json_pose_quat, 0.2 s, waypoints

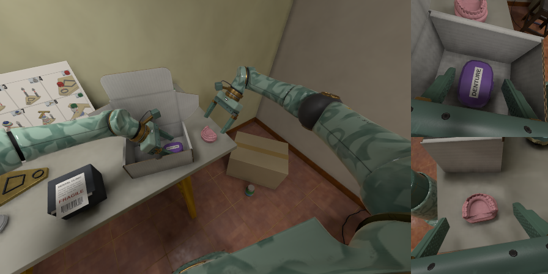R 572 -215 68, -18 62 -77, 96 27 -1, 106. L 524 -17 47, -3 -64 -77, -100 4 0, 77. Base. Camera 140 -26 521, 62 -21 -76, -32 -95 0
{"right": {"position": [0.572, -0.215, 0.068], "rotation": [0.274, -0.570, -0.748, -0.203], "gripper": 0.106}, "left": {"position": [0.524, -0.017, 0.047], "rotation": [0.247, 0.651, -0.678, 0.235], "gripper": 0.077}, "base": [0.000, 0.000, 0.000]}

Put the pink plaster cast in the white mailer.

{"right": {"position": [0.566, -0.200, 0.041], "rotation": [0.272, -0.570, -0.747, -0.208], "gripper": 0.103}, "left": {"position": [0.521, 0.000, 0.095], "rotation": [0.246, 0.654, -0.676, 0.235]}, "base": [0.000, -0.001, 0.000]}
